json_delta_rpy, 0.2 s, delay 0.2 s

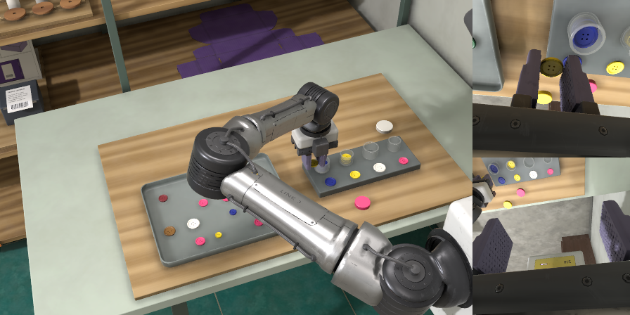R 581 -75 1285, 0 0 -100, 0 -100 0, 94. L 510 177 917, 0 0 -100, -6 -100 0, 24. Base. Camera -402 622 1949, 68 -19 -71, -32 -95 -5

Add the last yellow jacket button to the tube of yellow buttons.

{"left": {"position": {"x": 6.4, "y": -33.3, "z": -5.0}, "rotation": {"roll": -0.2, "pitch": -0.1, "yaw": 0.9}, "grip": 0.00}}
